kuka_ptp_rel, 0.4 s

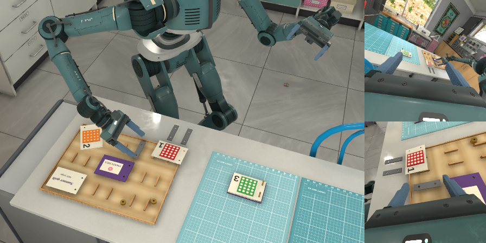R joints 100 125 -130 113 -53 34 -78, 284 -445 50, 64 42 -65, 55 -84 -1, 86. L joints 24 20 11 106 -80 88 -27, 464 168 287, 23 -97 -7, -92 -24 32, 110. Torso joints 341. Base. Camera 1073 -884 1136, -52 43 -74, 63 78 0

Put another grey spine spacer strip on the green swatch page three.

R: PTP_REL {A1 1.14, A2 -1.10, A3 -2.06, A4 -0.75, A5 0.19, A6 -1.20, A7 -0.48}
